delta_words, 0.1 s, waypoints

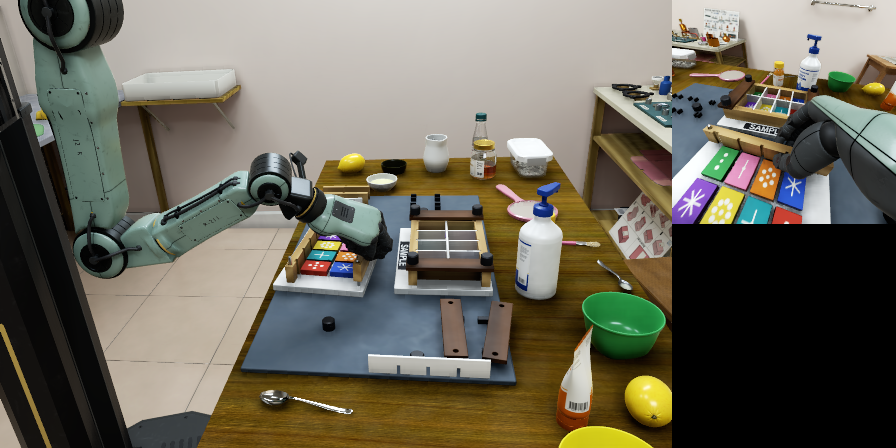R 24 510 962, 14 87 47, 96 -1 -27, 11, tips 19 41 148, 31 71 150, 8 71 150, -14 51 67. Base. Camera 577, -3 43 90, 100 7 0

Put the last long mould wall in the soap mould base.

R down 12 tipaway 0 close 11t501515495i499492497m500493497r500500500 B500500500
